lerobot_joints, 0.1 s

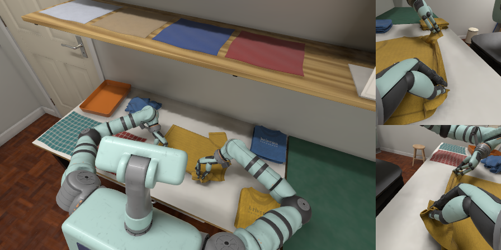R joints 77 59 -57 108 144 -84 15, 407 -80 868, -56 1 -83, 16 98 -10, 0, tips 13 32 105, 18 43 106, 4 46 105. L joints 66 55 -45 89 157 -111 14, 448 159 837, -68 0 -73, -13 98 12, 0, tips 9 -34 103, 18 -41 105, 6 -47 105. Torso joints 141. Base. Camera -2 -145 1641, 64 22 -74, 38 -92 5
{"right_j1.pos": 76.8, "right_j2.pos": 59.1, "right_j3.pos": -56.9, "right_j4.pos": 108.3, "right_j5.pos": 143.9, "right_j6.pos": -83.9, "right_j7.pos": 14.7, "right_grip.pos": 0, "right_thumb_x.pos": 13.4, "right_thumb_y.pos": 31.8, "right_thumb_z.pos": 104.6, "right_index_x.pos": 18.3, "right_index_y.pos": 43.4, "right_index_z.pos": 105.9, "right_middle_x.pos": 4.1, "right_middle_y.pos": 45.8, "right_middle_z.pos": 105.1, "left_j1.pos": 65.9, "left_j2.pos": 55.5, "left_j3.pos": -45.2, "left_j4.pos": 89.3, "left_j5.pos": 156.5, "left_j6.pos": -110.5, "left_j7.pos": 14.4, "left_grip.pos": 0, "left_thumb_x.pos": 9.1, "left_thumb_y.pos": -34.4, "left_thumb_z.pos": 103.4, "left_index_x.pos": 18.3, "left_index_y.pos": -41.0, "left_index_z.pos": 105.1, "left_middle_x.pos": 5.9, "left_middle_y.pos": -46.6, "left_middle_z.pos": 104.7, "t1.pos": 140.7, "forward.pos": 0.0, "left.pos": 0.0, "turn_left.pos": 0.0}

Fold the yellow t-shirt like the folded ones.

{"right_j1.pos": 77.6, "right_j2.pos": 56.9, "right_j3.pos": -57.3, "right_j4.pos": 101.9, "right_j5.pos": 148.4, "right_j6.pos": -88.1, "right_j7.pos": 11.8, "right_grip.pos": 0, "right_thumb_x.pos": 18.9, "right_thumb_y.pos": 70.1, "right_thumb_z.pos": 80.2, "right_index_x.pos": 14.0, "right_index_y.pos": 14.9, "right_index_z.pos": 88.7, "right_middle_x.pos": 4.2, "right_middle_y.pos": 32.5, "right_middle_z.pos": 97.5, "left_j1.pos": 67.1, "left_j2.pos": 54.6, "left_j3.pos": -46.4, "left_j4.pos": 86.3, "left_j5.pos": 158.5, "left_j6.pos": -112.3, "left_j7.pos": 14.6, "left_grip.pos": 0, "left_thumb_x.pos": 18.1, "left_thumb_y.pos": -69.9, "left_thumb_z.pos": 79.9, "left_index_x.pos": 14.0, "left_index_y.pos": -15.1, "left_index_z.pos": 88.9, "left_middle_x.pos": 4.4, "left_middle_y.pos": -34.0, "left_middle_z.pos": 98.2, "t1.pos": 140.8, "forward.pos": 0.1, "left.pos": -0.2, "turn_left.pos": 0.0}
